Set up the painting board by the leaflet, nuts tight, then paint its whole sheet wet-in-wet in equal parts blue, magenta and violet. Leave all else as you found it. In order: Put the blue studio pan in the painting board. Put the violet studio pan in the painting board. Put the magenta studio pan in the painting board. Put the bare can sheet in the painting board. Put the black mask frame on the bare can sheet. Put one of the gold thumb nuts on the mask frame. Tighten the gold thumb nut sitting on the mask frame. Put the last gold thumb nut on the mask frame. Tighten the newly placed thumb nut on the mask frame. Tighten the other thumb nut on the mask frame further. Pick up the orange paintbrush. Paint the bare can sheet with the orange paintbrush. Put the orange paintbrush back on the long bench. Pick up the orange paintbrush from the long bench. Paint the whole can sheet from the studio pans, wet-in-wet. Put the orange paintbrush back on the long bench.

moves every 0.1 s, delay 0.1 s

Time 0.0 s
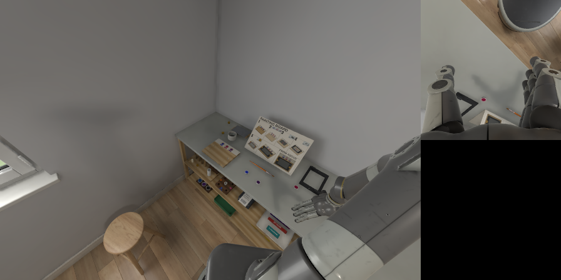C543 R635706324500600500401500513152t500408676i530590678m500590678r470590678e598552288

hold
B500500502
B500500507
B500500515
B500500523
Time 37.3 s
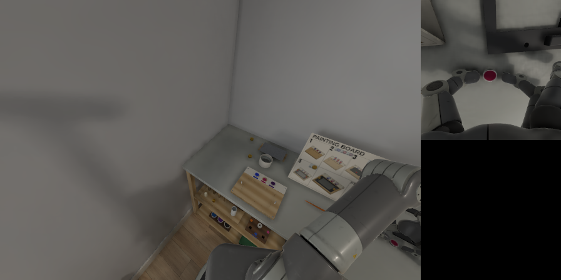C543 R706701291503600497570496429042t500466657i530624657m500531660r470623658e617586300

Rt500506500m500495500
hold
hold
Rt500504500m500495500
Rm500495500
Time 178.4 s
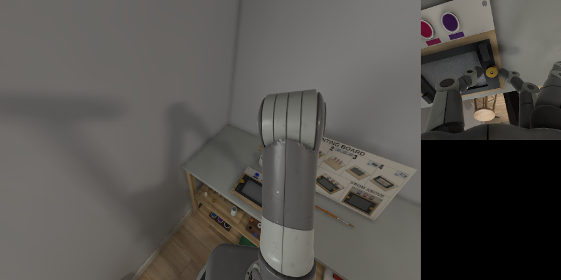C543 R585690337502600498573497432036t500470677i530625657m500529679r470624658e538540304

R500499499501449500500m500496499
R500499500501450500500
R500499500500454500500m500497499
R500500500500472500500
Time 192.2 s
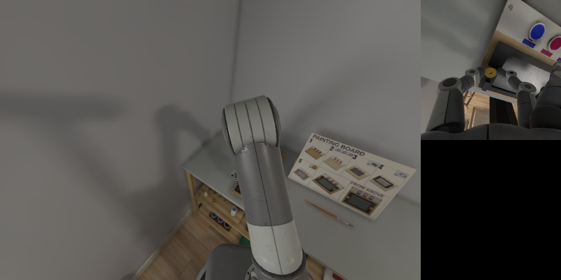C543 R546690368501600499592498460023t500475676i530624657m500521679r470625657e518546309

R499500500500557499500t500511497m500484494
R499500500500557500500t500511497i500492506r500492506e470515501
R499500500500553500500t500510497i500492506r500492506
R499500500500533499500i500492506r500492506
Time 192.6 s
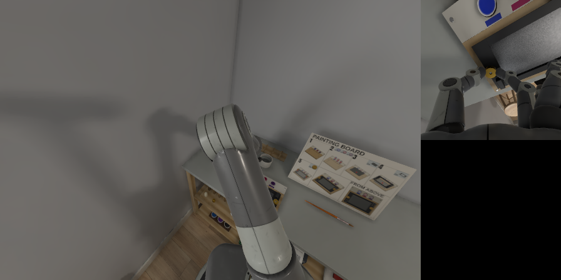C543 R546690368500600498527498404020t500477676i530616664m500520678r470616664e506551310

Ri500492505r500492505
R499500500500501500500t500509497i500492505r500492505
Ri500492505r500492505
Rt500507498i500495503m500488496r500495503
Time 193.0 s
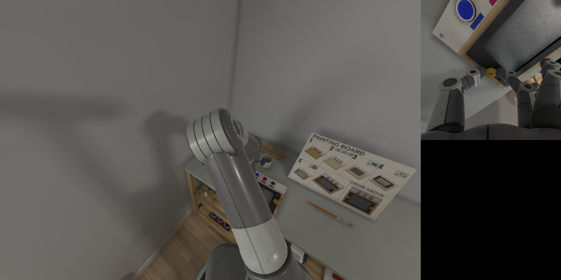C543 R546690368501600498508498400020t500477676i530607670m500520678r470607670e501554311

Rt500502499i500501499m500496499r500501499
R499500500500498500500t500499500i500505497m500501500r500505497
Rt500498500i500505497m500502500r500505497
R499500500500494501500t500497500m500503500
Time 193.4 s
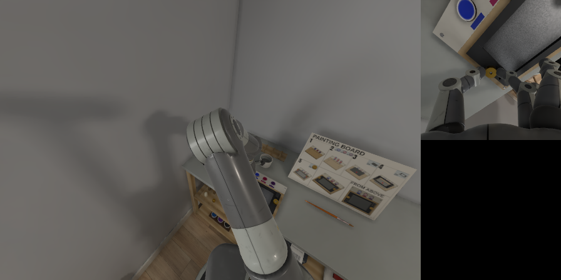C543 R545690368501600498509498400023t500476676i530607670m500522679r470607670e501554310

R500500500500477501500t500497500
R501500500500459500500t500498500
R501500500500450500500i500505496m500501500r500505496
R501499500500449500500i500511492r500511493
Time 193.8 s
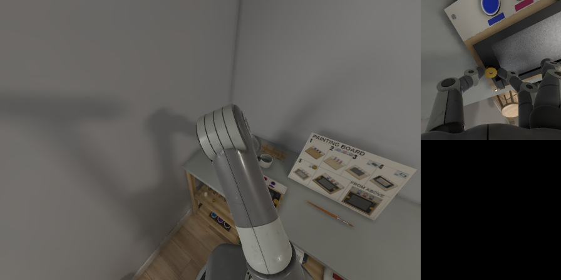C543 R545690368501600498559498419028t500473676i530609669m500524679r470609669e509550310

R501499500500450500500m500500499r500510493
R500500500500450500500i500509493r500509493
R500500500500450500500i500506495r500506495
R500500500500454501500i500505496r500505496
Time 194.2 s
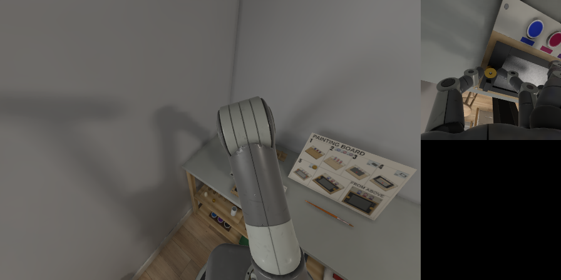C543 R546690368502600499597497474028t500473676i530620661m500524678r470620661e516547309

R500500500500472501500r500503497
R500499500500491500500i500502498
hold
R500500500r500503497
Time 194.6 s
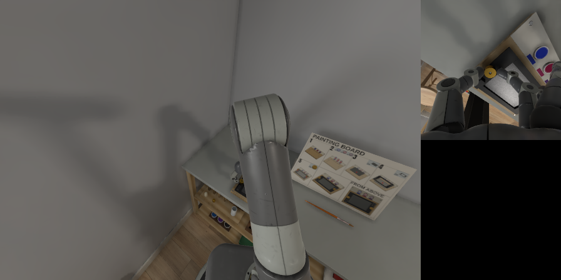C543 R546689368502600500600498510028t500473676i530624657m500524678r470620661e522545308

Rr500503497
Ri500501500r500503497
Rt500505500m500495500r500505495
R500501500
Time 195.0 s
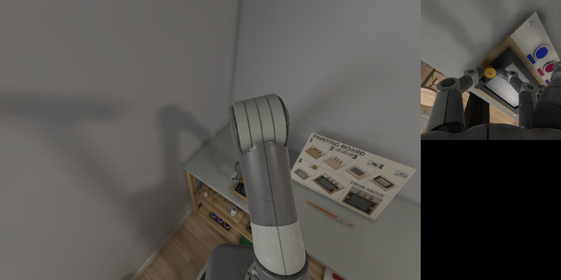C543 R546690368502600500600498509026t500474676i530625656m500524678r470618663e522545309

Rt500505500r500507494
R500500500500501500500t500501500m500499500
R500500500500512500500t500509497i500498502m500488496r500504497
R501501500500532500500t500516493i500495505m500476489r500498502
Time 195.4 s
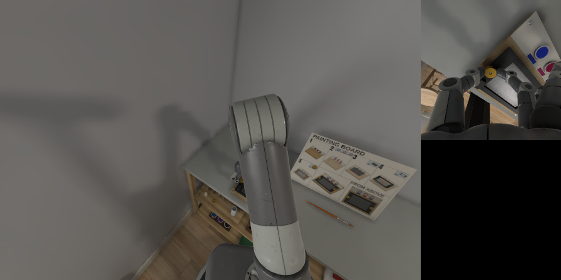C543 R545690368502600500600498506022t500476676i530625657m500521678r470623659e522545309

R500500500500546500500t500523490i500492507m500467484r500492506
R500500500500550500500i500492507m500469485r500492506
R500500500500539500500i500492506m500468485r500492506
R500499500500518500500i500491506r500492505
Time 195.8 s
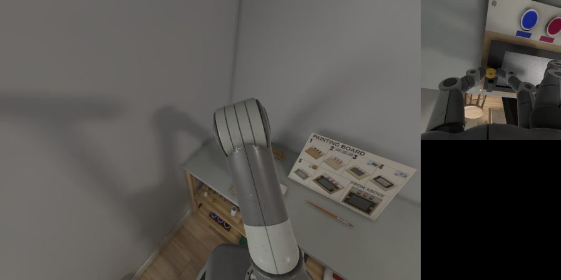C543 R546690368501600499579498439019t500478675i530616665m500520677r470615665e513548310

R500499500500504500500i500493505r500492505
Ri500492505r500492505
Ri500492505r500492505
R500499500500512500500i500494503r500492505
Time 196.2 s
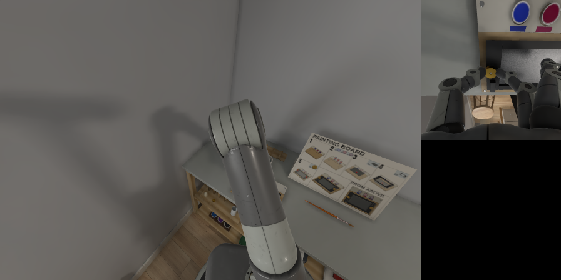C543 R546690368501600498577498436019t500478675i530607670m500520677r470606670e512549310

R500499500500533500500i500495503r500492504
R500500500500546500500
R499499500500550499500i500496502r500496502
R499499500500539499500i500498501r500497501
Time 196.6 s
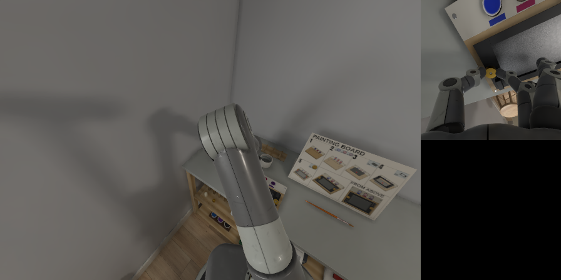C543 R546690368501600498535498406019t500477675i530601674m500520678r470597675e507551311

R498500500501519500500
Rt500520492i500498500
R495500500500500501500
hold
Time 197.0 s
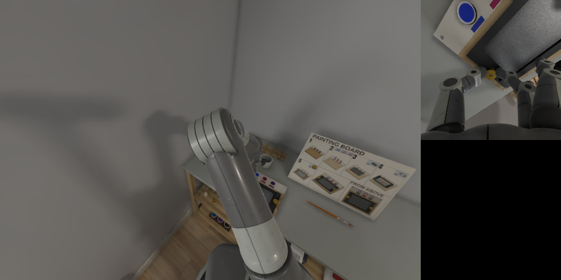C543 R546690368501600498509498400018t500479675i530598675m500520678r470595676e501554311

Rt500519492i500497501
Rt500510497i500499501m500483494
Rt500501500i500501500m500499500
Rt500498500m500501500
R496500499500498500500t500497500m500502500
R497500499500486500500
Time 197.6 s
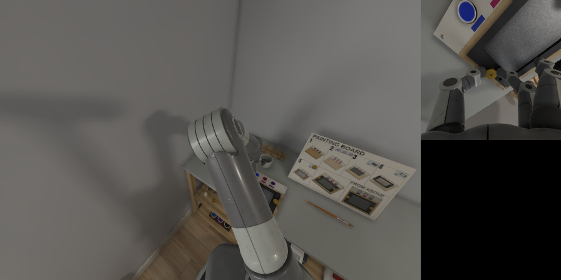C543 R546690368501600498509498400022t500478676i530597675m500523679r470595676e502554311

R499500500500467500500m500500499
R501500500500454500500t500500499
R501500500500449500500
R501499500499449500500
